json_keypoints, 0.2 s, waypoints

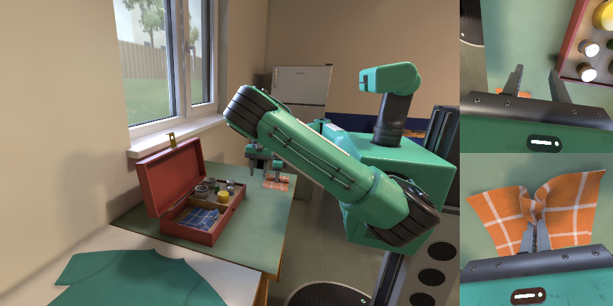R 400 -323 14, -1 -1 -100, 2 -100 1, 4. L 455 -74 142, -1 0 -100, 100 -1 -1, 44. Base. Camera 290 775 516, 31 -90 -31, -94 -33 2
{"right": {"points": [401.1, -322.0, 133.6, 399.8, -310.8, 13.5, 400.3, -334.5, 13.6]}, "left": {"points": [456.1, -73.6, 262.3, 487.1, -74.2, 142.0, 423.2, -73.7, 142.5]}, "base": [0.0, 0.0, 0.000]}

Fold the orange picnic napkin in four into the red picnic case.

{"right": {"points": [401.6, -322.4, 150.3, 400.0, -310.4, 30.2, 400.5, -336.1, 30.4]}, "left": {"points": [456.5, -73.8, 262.1, 487.4, -74.4, 141.8, 423.5, -73.9, 142.3]}}
